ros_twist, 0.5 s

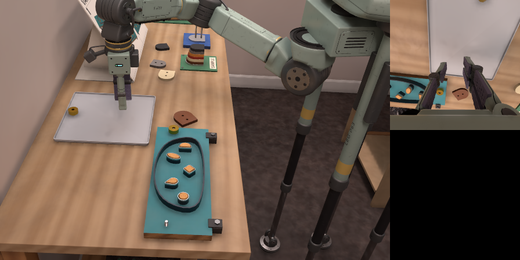R 740 15 93, -1 1 -100, -6 -100 -1, 36. Base. Camera 740 935 687, -17 -78 -60, -98 17 6

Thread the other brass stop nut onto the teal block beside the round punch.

twist: {linear: {x: 0.229, y: -0.114, z: -0.037}, angular: {x: -0.01, y: 0.01, z: 1.50}}
gripper: {position: 0.036}
cmd_vel: {linear: {x: 0.000, y: 0.000}, angular: {z: 0.000}}
